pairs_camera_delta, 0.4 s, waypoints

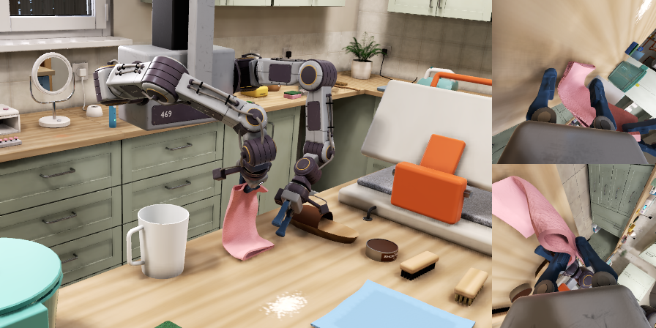R 1 52 1444, -16 46 87, -54 -78 32, 4. L 88 163 1521, -45 81 -37, -20 -50 -84, 50. Base. Camera 671, 6 -95 -31

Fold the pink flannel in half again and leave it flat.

R: position x=-1 y=-6 z=+1 rotation rx=+0.8 ry=-0.1 rz=+0.5 grip=-4 | base forward=+0 left=+0 turn_left=+0.0
